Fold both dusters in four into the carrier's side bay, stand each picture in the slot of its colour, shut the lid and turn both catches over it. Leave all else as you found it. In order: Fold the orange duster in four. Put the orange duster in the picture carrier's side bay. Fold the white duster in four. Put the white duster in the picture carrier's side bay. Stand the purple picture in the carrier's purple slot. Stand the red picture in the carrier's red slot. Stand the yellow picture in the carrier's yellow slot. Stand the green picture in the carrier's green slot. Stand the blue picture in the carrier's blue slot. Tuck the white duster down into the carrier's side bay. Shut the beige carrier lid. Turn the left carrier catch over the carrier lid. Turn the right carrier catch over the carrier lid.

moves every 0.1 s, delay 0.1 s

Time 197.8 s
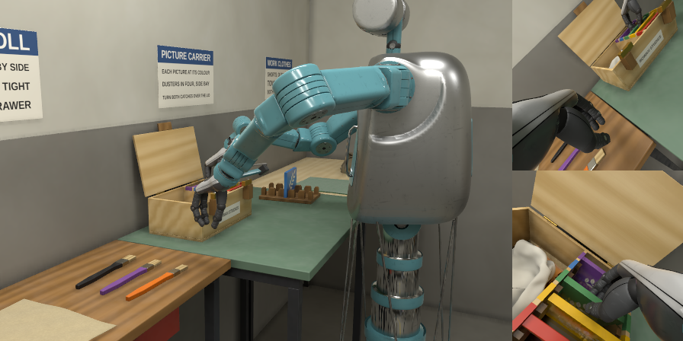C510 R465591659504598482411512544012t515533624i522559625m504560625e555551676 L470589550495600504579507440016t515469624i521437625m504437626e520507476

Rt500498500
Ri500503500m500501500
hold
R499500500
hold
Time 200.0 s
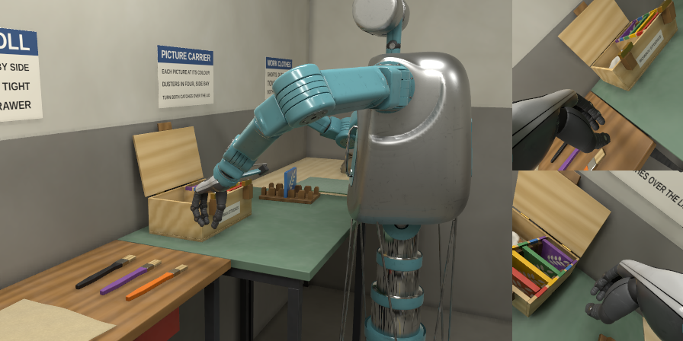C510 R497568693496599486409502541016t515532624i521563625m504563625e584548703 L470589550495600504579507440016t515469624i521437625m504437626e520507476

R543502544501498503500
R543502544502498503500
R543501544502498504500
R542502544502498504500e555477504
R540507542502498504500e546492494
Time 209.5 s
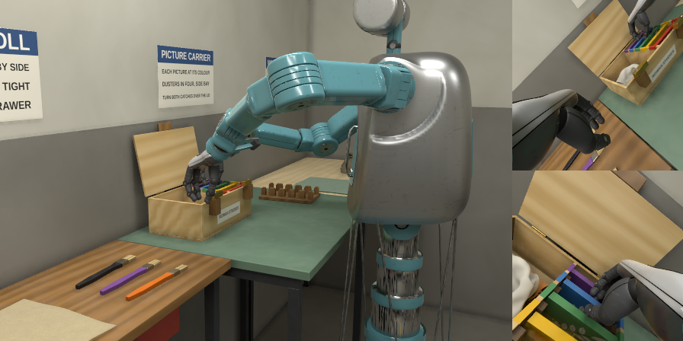C510 R459587662487599494411491544020t516529624i521562625m504566626e556551678 L463573560495600504581506442020t515470624i521436625m504436626e515501482

R500497500 L484502559500493500500e467499558
R500496499t500501500 L484502560500493500500e472503560
R501498500i500501500 L485504559499493500500e478507560
R499496500t500497500i500504500m500503500 L484504559499494500500e484508561
R499493499t500496500i500505500m500504500 L485510556500495500500e490510560
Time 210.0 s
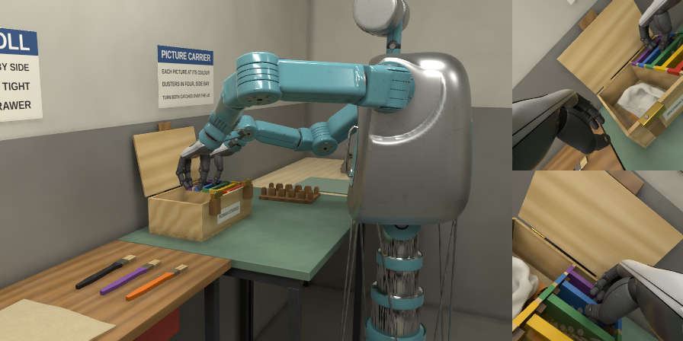C510 R459585662487599494411491545018t515530624i521563625m504563625e556551678 L455573591496600502588504452020t515471624i521436625m504435626e499500512

R500490498501500501500 L486519550500495500500
R500489498501500502500 L487530541
R499490499501500502500 L489539532
R499489499501500502500 L493543523
R499488498 L496543516e508529528
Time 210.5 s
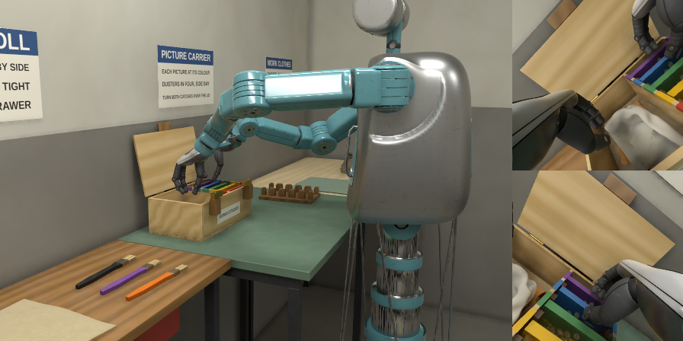C510 R459581662485599495411488544026t515526624i521567625m504567625e556550678 L448584615498600501591503458020t515471624i521436625m504435626e497511540

R499489498501500501500 L499543511e510528523
R499489498502500502500 L501541508e511528519
R499489498 L501534504e510523514
R499490498501500502500 L500524500t501503500i500497500m500498500
R498489497502500503500 L498512500t501508500i500492500m500492500
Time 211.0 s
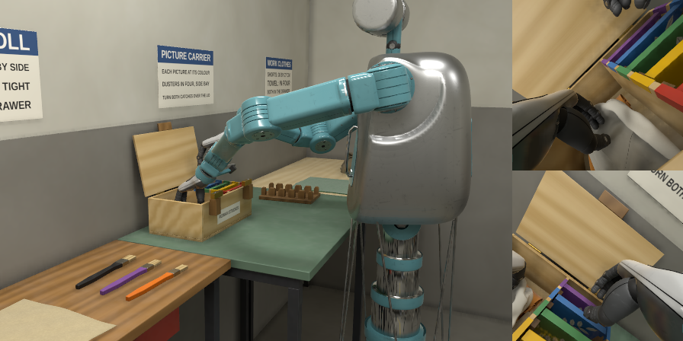C510 R458575661482598497412485544026t515526624i521568625m504567625e555549679 L448605621497600501591503458020t515471624i521436625m504435626e502525553

R498489496503500504500 L497504500t500514500i500487500m500486500
R498489495503500504500 L498502501t500519500i500484500m500481500
R498490495503500504500 L497502501500500499500t500518500i500485500m500483500
R497490495503500505500 L497502501t501515499i500488499m500487499
R497490496503501505500 L497502501t501511499m500492499
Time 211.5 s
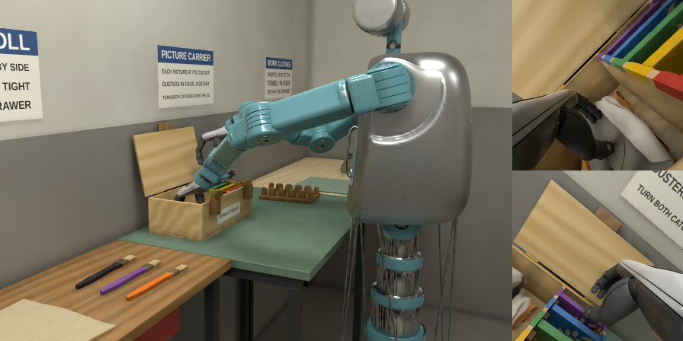C510 R457569659475597502413477543026t515526624i521568625m504567625e554548678 L447608622497600501591503458052t515486624i521420625m504419625e503527555

R497490495503501505500 L497501501
R497489495503500505500e498497501 L497501501t500495501i500503501m500500501
R498490495503500504500 L497501501t501481499i500512500m500507500
R498490496503500504500 L497501501t501469496i499519499m500512500
R496490496503500505500 L497501501500500499500t502469493i499520497m500512499
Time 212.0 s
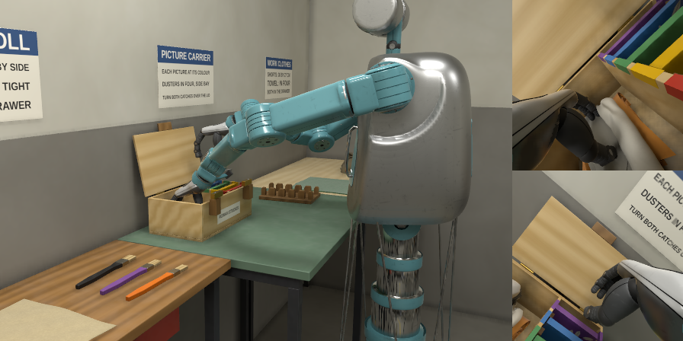C510 R455563657467594507416467542026t515526624i521568625m504567625e553548678 L445608623498600501591503458056t515487624i521418625m504414625e504528557

R494490496503500505500 L497501501t501481496m500510499
R494490496502500504500 Lt500496500i500507499m500507500
R495490497502500504500 L500498500t499504503i500502501
R495491497503500504500 L503484501t499506503i501500501m500503501
R494491497503500504500 L507470503
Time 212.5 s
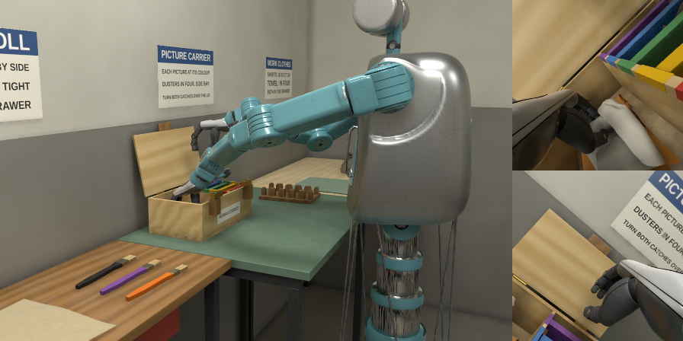C510 R452558655459591512419458541026t515526624i521568625m504567625e552547676 L444608623498600501591502458017t516463621i520435624m504428624e505529558

R494490496503501504500 L514471510499497500500t500507502i500496501m500499501
R495490496503501505500 L521484516499494499500t500513501i500490501m500494500e499486508
R495491497503500505500 L521501518499494498500t500517501i500487501m500491500
R494491498503500504500 L515514513499495499500t499514500m500493500
R493491498502500504500 L508523507
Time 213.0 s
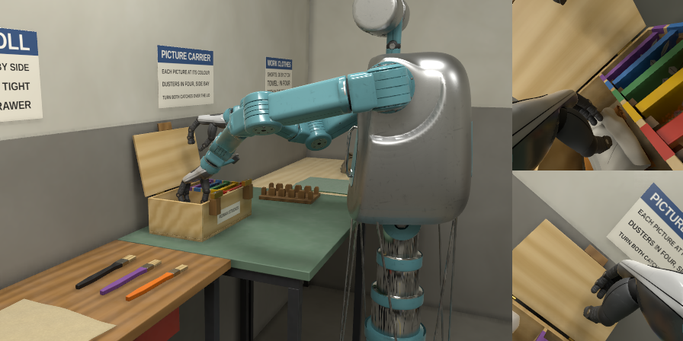C510 R449552653452586517423449539026t515526624i521568625m504567625e550546674 L452599629499600500593501464037t516478624i521426625m504424625e503521558

R492491497502500504500 L503525503e511522509
R491491498503500504500 L501517500e508517504
R491492498503500504500 L500504499e502505498
R491492498502500504500 L498483496500504500500e490488487
R491492499502500503500 L496466491500509500500t500496500i500503500m500502500e481476475
